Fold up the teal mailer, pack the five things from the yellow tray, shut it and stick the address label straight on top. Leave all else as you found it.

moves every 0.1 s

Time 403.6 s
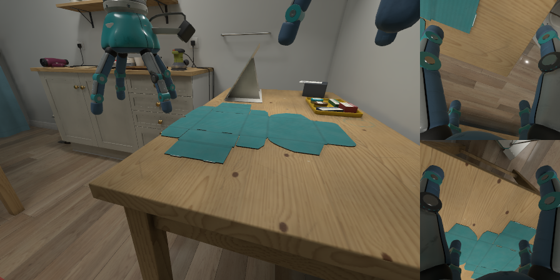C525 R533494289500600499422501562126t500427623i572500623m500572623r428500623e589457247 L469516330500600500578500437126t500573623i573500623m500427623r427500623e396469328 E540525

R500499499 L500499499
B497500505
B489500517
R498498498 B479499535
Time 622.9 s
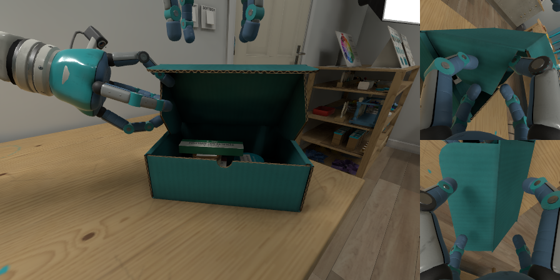C524 R500492317501600505576496564100t500443623i556500623m500556623r443500623e569452293 L482513318589534531529406519045t500532624i528500623m500473622r472500623e369491269 E505524

R483500501500500501500
hold
hold
hold
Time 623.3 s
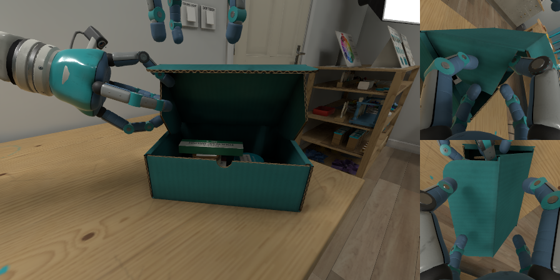C524 R497492317500600505576497565100t500443623i556500623m500556623r443500623e564452293 L481513318589534531530406519045t500532624i528500623m500473622r472500623e369491269 E505524

hold
R500499500
R500499501
hold
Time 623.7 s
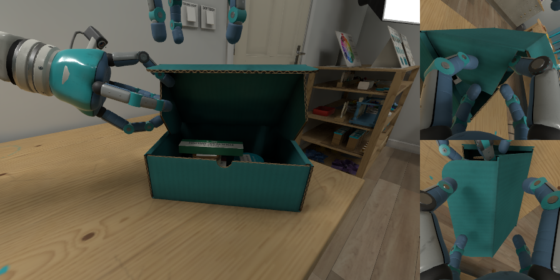C524 R497492318500600505576497564100t500443623i556500623m500556623r443500623e564452293 L481513318589534531529406519045t500532624i528500623m500473622r472500623e369491269 E505524

hold
hold
R499502498 L496497493t500498499i501500500m500498501r499500500
R499505497500501500500 L491495487t500501499i504500500m500494501r496500500
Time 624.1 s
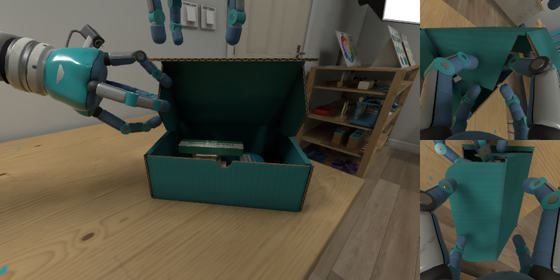C524 R497493317500600505576497564100t500443623i556500623m500556623r443500623e564452293 L480513316589534531530406519044t500530623i529500623m500472623r472500623e368491268 E505524

R498506496 L481495491501501500500t500505499i507500500m500492500r493500500
R498506497500501500500 L473497501501502501500t500506500i507500500m500492500r492500500e484482482
R499506497 L473505515501506505500e495508488
R499507497500501500500 L483516530501514509500t500502500i503500500
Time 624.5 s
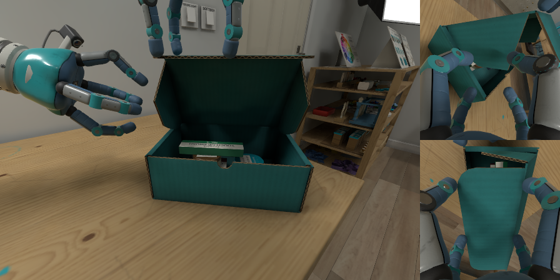C524 R496496316500600505577497563100t500443623i556500623m500556623r443500623e564454293 L470515319588539526536408516058t500536623i536500623m500464623r464500623e364488262 E505524

R499506498 L492522540501521511500
R500503499500501500500 L497524545502523513500
Rr501500500 L499525544503523514500
L499524542502522514500
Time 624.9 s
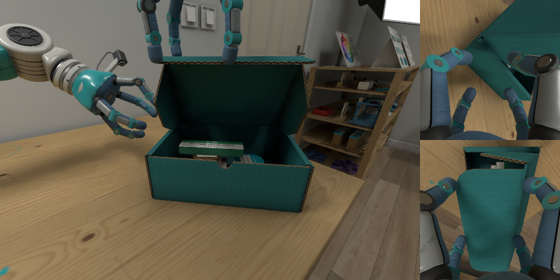C524 R496497316500600505578496562101t500443623i557500623m500557623r442500623e565455293 L469526337584555498555416498059t500537623i537500623m500464623r463500623e379498277 E505524

R500499500r502500500 L501523539502520513500
L506524535502518512500
R500502499 L512523527502514510500
R500511497i499500500r503500500 L521520515501508507500
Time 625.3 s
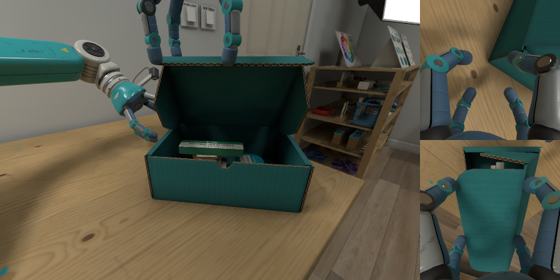C524 R496498316500600505578496562101t500443623i557500623m500557623r442500623e564455293 L472537350571567480564426482059t500537623i537500623m500464623r463500623e402496294 E505524

R499520496501500500500t500501500m500499500 L525516503
R499523497504500499500 L520511494
R500524499507499499500m500497500r504500500 L512506491
R501524502508499499500r506500500 L505502494
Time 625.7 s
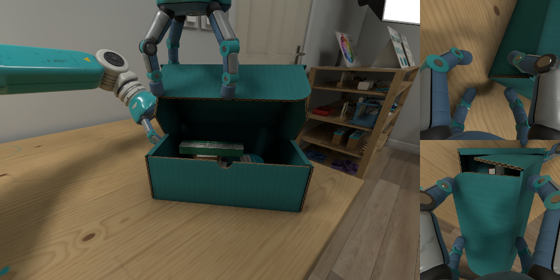C524 R496507315501599513578491562105t500443623i560500622m500561622r440500622e566458294 L480541349570568479566427481059t500537623i537500623m500464623r463500623e409498296 E505524

R502525504506500499500i495500501m500494501r507500501
R502525507t500502500i493500501m500492502
R502522509497499499500t500506501i488500502m500487503r511500502 Lm500499500
R501516510493499500500t500507501i489500501m500488502r510500501
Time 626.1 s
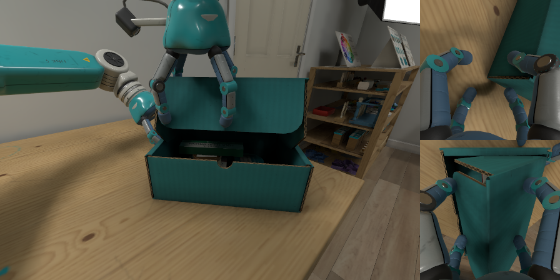C524 R496516319502599515578489562098t500445623i556500623m500556623r445500623e566463295 L480541348570568479566427481059t500537623i537500623m500464623r463500623e409498295 E505524

R501511509491500501500i491500501m500491501
R501506505
R501504502t500501500i497500501m500496501r503500501 Lm500498500
Rt500500499i499500501m500498501r501500501
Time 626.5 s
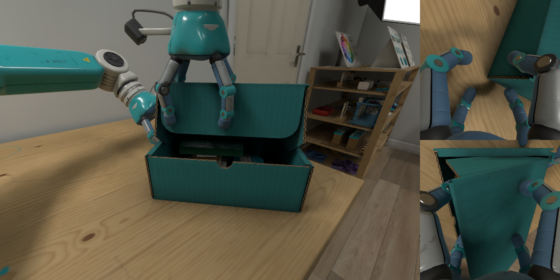C524 R497518321501600510578493562094t500446624i553500623m500554624r447500624e565465295 L480541348570568480566427481059t500537623i537500623m500464623r463500623e409498296 E505524

Rt500499500i501500500m500499500r499500500
R500503498499500500500t500499500i502500500m500501500r499500500 Lt500495500i495500500m500504500r505500500
R500506496503500499500t500499500i502500500m500501500r499500499
R500510494507500499500t500499500i502500500m500502500r499500500 Li495500500m500504500r505500500
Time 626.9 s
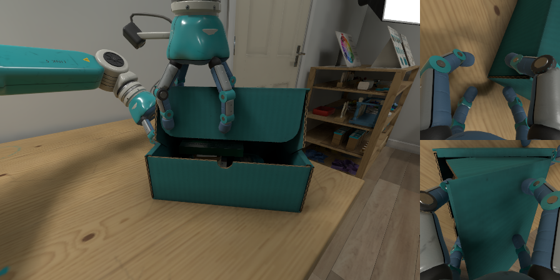C524 R496519320502599513578491562097t500445623i555500623m500555623r445500624e565465295 L480541348570568479566427481052t500532623i533500623m500467623r467500623e409498295 E505524

R501512492510500499500t500499500r499500500 Lt500496500i496500500m500504500r505500500
R501513490508500499500 Lt500497499i495500499m500505499r506500498
R500513489499500500500 L500499499t500499500i499500500m500500501r501500500
R499511490491500501500i499500500 L497497500t500497499i496500499m500504499r505500499
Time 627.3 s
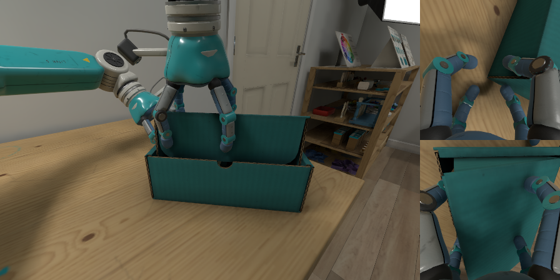C524 R496524316502598519578487561103t500443623i559500623m500559623r442500624e566466295 L480542348570568479566427481046t500530623i529500623m500470623r471500623e409498295 E505524

R499508493485500502500 L486491502t500501501i500500501m500500501r499500501
R500506495483500502500i496500501m500496501 L474484501501498500500t500498500i496500499m500505499r504500499
R500506497484500502500t500504500i490500501m500490501r506500500 L463481494503495501500t500501501i501500501m500499501r498500501
R501507498486500502500t500509501i484500502m500483502r512501501 L456480487505492503500m500499500
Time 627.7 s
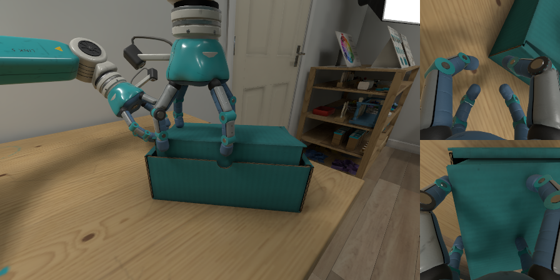C524 R496526315500600500578500563108t500441623i561500622m500562622r440500623e566470295 L467536347570570485568428482043t500529623i528500623m500472623r472500623e399496292 E505524

R501510498488500501500t500514500i478501501m501476501r519501500 L452480483506490503500
R501512498491500501500t500516500i475501501m501474501r523501500 L452481481506489503500i501500500r499500500
Rt500496499i504500500m500503500r496500499 L453482480505489503500
R500504498t500490500i514500500m500513500 L453480480506490503500
